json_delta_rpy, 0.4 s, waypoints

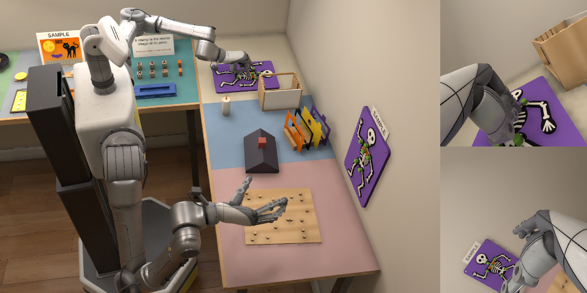R 434 -403 295, 84 54 2, 54 -84 0, 104, tips 9 -10 133, 25 112 135, 7 113 135, -11 113 131. L 640 400 38, 44 -9 -90, -90 0 -44, 0, tips 22 -47 87, 19 -50 134, 6 -47 81, -11 -43 71. Base. Camera 148 -1020 1233, 16 64 -75, 97 -25 0

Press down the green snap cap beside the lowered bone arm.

{"right": {"position": {"x": 0.0, "y": 0.0, "z": -0.1}, "rotation": {"roll": 0.1, "pitch": -0.1, "yaw": 0.0}}, "left": {"position": {"x": 34.8, "y": -12.0, "z": -1.9}, "rotation": {"roll": 0.1, "pitch": -0.1, "yaw": 0.1}, "thumb": {"thumb_x": -0.2, "thumb_y": -0.2, "thumb_z": -0.3}, "index": {"index_x": -0.1, "index_y": -0.7, "index_z": 0.5}, "middle": {"middle_x": 0.0, "middle_y": 0.4, "middle_z": 0.2}, "ring": {"ring_x": 0.0, "ring_y": 0.2, "ring_z": 0.5}}}
